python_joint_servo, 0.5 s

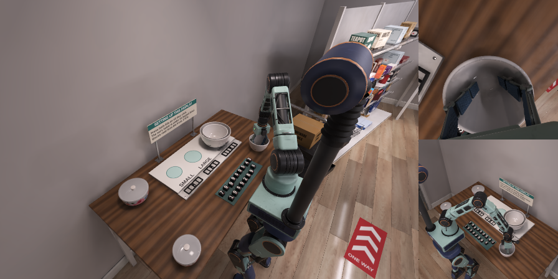R joints 51 46 -8 102 11 33 -25, 299 -416 29, -1 0 -100, -64 -77 0, 81. Torso joints 406. Base. Camera -58 672 944, 46 -63 -62, -81 -59 1
arm.servo_j([0.882, 0.805, -0.145, 1.781, 0.186, 0.575, -0.442])
arm.gripper.move(0.081)
torso.move(0.406)
base.move(0.000, 0.000, 0.000)

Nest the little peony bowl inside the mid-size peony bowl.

arm.servo_j([0.793, 0.685, -0.173, 1.778, 0.167, 0.698, -0.359])
arm.gripper.move(0.093)
